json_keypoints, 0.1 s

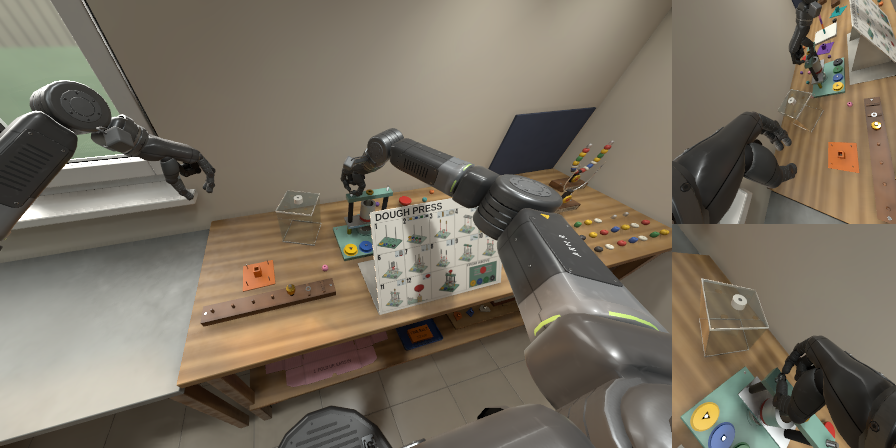R 666 -235 200, -1 0 -100, 94 34 -1, 4, tips 18 32 107, 19 58 108, 6 44 65, -10 42 58, -22 41 53. L 587 176 333, 0 0 -100, -58 82 0, 27, tips 15 -26 125, 24 -68 125, 6 -68 125, -10 -40 66, -21 -39 59. Base. Head -15 42. Camera 78 -22 633, 71 -19 -68, -26 -97 0
{"right": {"points": [666.6, -234.9, 320.2, 654.7, -239.2, 200.2, 677.0, -231.2, 200.1], "thumb": [17.6, 32.5, 107.2], "index": [18.8, 58.1, 107.8], "middle": [6.3, 44.2, 64.6], "ring": [-10.5, 42.3, 57.8], "little": [-21.6, 40.7, 52.9]}, "left": {"points": [587.5, 176.1, 452.9, 573.9, 194.9, 332.9, 601.0, 156.5, 333.0], "thumb": [14.5, -25.9, 124.9], "index": [23.6, -67.6, 125.4], "middle": [5.9, -68.3, 124.9], "ring": [-10.2, -40.0, 66.0], "little": [-21.2, -39.3, 59.3]}, "base": [0.0, 0.0, 0.000], "head": [-0.261, 0.734]}

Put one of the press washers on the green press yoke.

{"right": {"points": [666.9, -234.7, 314.8, 656.8, -238.4, 194.9, 675.6, -231.7, 194.7], "thumb": [17.8, 36.1, 105.4], "index": [19.5, 53.9, 105.8], "middle": [6.3, 44.2, 64.5], "ring": [-10.7, 42.6, 57.5], "little": [-20.7, 40.7, 53.7]}, "left": {"points": [587.7, 176.0, 452.9, 574.0, 194.8, 332.8, 601.1, 156.5, 332.9], "thumb": [14.6, -26.0, 124.9], "index": [23.7, -67.5, 125.4], "middle": [5.9, -68.4, 124.9], "ring": [-10.3, -39.9, 66.0], "little": [-21.5, -39.3, 58.6]}, "base": [-0.1, 0.0, 0.000]}
